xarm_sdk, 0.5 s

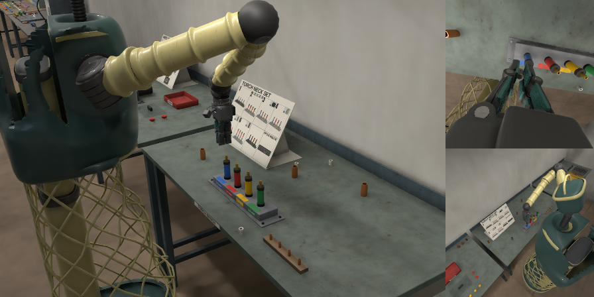R 499 -91 195, 0 0 -100, 5 -100 0, 12. Base. Camera -44 -1700 957, 29 86 -43, 94 -34 -5
arm.set_servo_cartesian([498.9, -90.7, 194.7, -179.9, 0.0, 2.6])
arm.set_gripper_position(89)
base.move(0.0, 0.0, 0.0)

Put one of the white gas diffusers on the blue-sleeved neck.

arm.set_servo_cartesian([495.7, -118.4, 174.7, -180.3, 0.0, 2.6])
arm.set_gripper_position(56)
